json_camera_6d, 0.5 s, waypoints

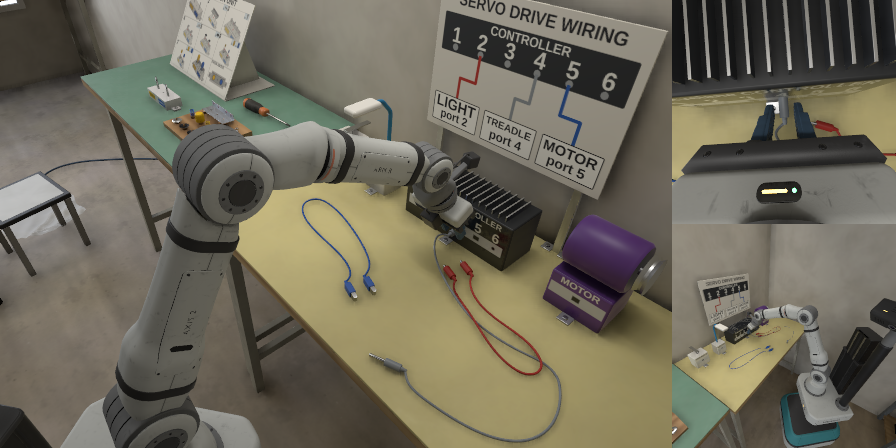R 241 10 976, 40 47 79, 63 49 -61, 27. Base. Camera 681, -1 -78 -63
{"arm": {"position": [0.241, 0.010, 0.976], "rotation": [0.669, -0.736, 0.102, 0.628, 0.486, -0.608], "gripper": 0.027}, "base": [0.000, 0.000, 0.000]}

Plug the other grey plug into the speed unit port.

{"arm": {"position": [0.202, 0.015, 0.919], "rotation": [0.569, -0.802, 0.181, 0.747, 0.412, -0.521], "gripper": 0.027}, "base": [0.000, 0.000, 0.000]}
